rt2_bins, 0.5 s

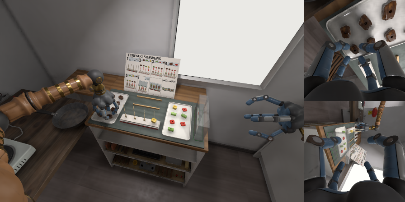R 561 -391 261, 12 94 -33, 73 14 67, 112, tips 0 -66 179, 66 0 179, 0 66 178, -66 0 178. L 668 368 62, 0 0 -100, 97 24 0, 47, tips 0 33 179, 33 0 179, 0 -33 179, -33 0 179. Base. Head 7 45. Camera 117 9 758, 70 9 -71, 12 -99 0

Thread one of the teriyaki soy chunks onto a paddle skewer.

0 128 128 128 128 128 128 109 128 128 128 128 128 128 128 128 128 128 128 128 128 127 124 128 128 137 194 128 128 128 128 128 128 128 128 128 128 128 128 128 128 128 128 128
